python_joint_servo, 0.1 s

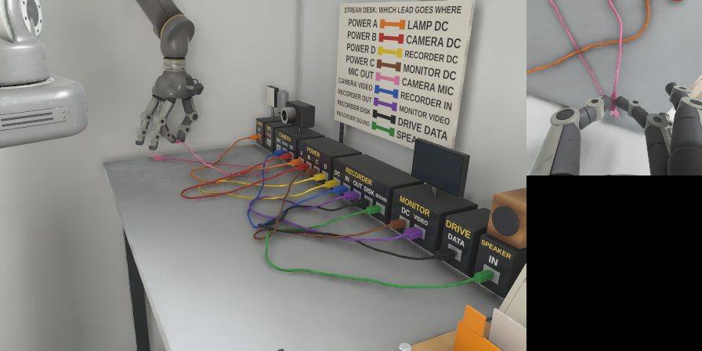R joints -52 44 -29 108 -131 -46 5, 511 251 947, -4 2 -100, -99 -11 3, 6, tips 0 -17 175, 30 94 176, 0 12 177, -30 95 176. Torso joints 879. Base. Camera -112 -824 1267, 62 71 -34, 75 -66 0
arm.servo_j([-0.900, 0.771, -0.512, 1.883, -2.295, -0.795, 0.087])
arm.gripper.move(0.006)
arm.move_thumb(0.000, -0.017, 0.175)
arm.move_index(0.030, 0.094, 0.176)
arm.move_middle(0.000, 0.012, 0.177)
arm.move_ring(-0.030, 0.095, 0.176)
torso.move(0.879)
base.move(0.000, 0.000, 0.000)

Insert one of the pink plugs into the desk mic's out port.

arm.servo_j([-0.873, 0.795, -0.565, 1.826, -2.215, -0.872, 0.331])
arm.gripper.move(0.000)
arm.move_thumb(0.000, -0.005, 0.170)
arm.move_middle(0.000, -0.006, 0.169)
